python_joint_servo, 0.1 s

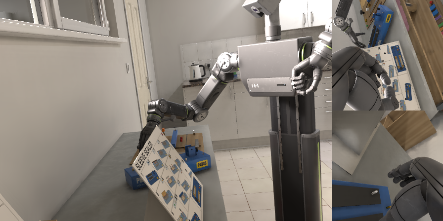R joints 4 39 8 106 51 -67 -26, 510 -365 138, 18 -8 -98, 88 45 13, 81, tips 12 -11 103, 18 89 104, 3 89 106, -11 90 103, -24 88 86. L joints 120 76 -108 112 121 -65 -92, 474 268 367, 57 -2 -82, 33 92 21, 0, tips 15 -31 90, 16 -48 92, 5 -37 63, -9 -34 56, -18 -33 50. Torso joints 791. Base. Camera 1380 589 535, -71 -68 -18, -67 73 -13
right.servo_j([0.070, 0.679, 0.140, 1.845, 0.888, -1.169, -0.451])
right.gripper.move(0.081)
right.move_thumb(0.012, -0.011, 0.103)
right.move_index(0.018, 0.089, 0.104)
right.move_middle(0.003, 0.089, 0.106)
right.move_ring(-0.011, 0.090, 0.103)
right.move_little(-0.024, 0.088, 0.086)
left.servo_j([2.093, 1.328, -1.878, 1.957, 2.112, -1.128, -1.604])
left.gripper.move(0.000)
left.move_thumb(0.015, -0.031, 0.090)
left.move_index(0.016, -0.048, 0.092)
left.move_middle(0.005, -0.037, 0.063)
left.move_ring(-0.009, -0.034, 0.056)
left.move_little(-0.018, -0.033, 0.050)
torso.move(0.791)
base.move(0.000, 0.000, 0.000)

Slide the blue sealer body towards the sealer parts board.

right.servo_j([0.104, 0.693, 0.131, 1.785, 0.959, -1.160, -0.520])
right.move_little(-0.023, 0.088, 0.086)
left.gripper.move(0.001)
left.move_thumb(0.014, -0.031, 0.090)
left.move_index(0.015, -0.048, 0.092)
left.move_ring(-0.008, -0.034, 0.055)
